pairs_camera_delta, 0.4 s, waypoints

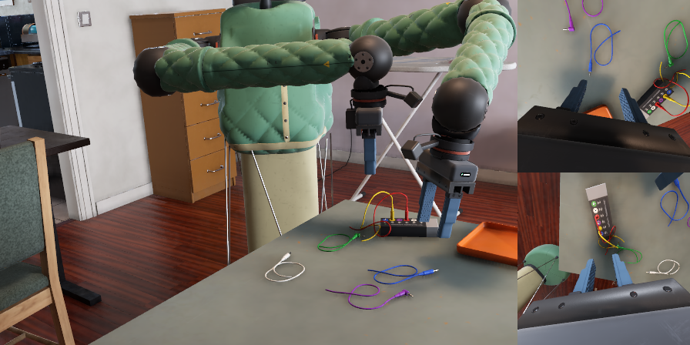R 221 -14 1176, 7 96 29, -21 29 -93, 32. L 303 87 1026, -12 95 29, -23 -31 92, 60. Camera 479, -7 -95 -29

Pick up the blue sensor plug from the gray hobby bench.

R: position x=-2 y=+1 z=+0 rotation rx=+0.3 ry=+0.0 rz=+0.2 | L: position x=-4 y=+34 z=-27 rotation rx=-0.4 ry=-2.8 rz=-11.9
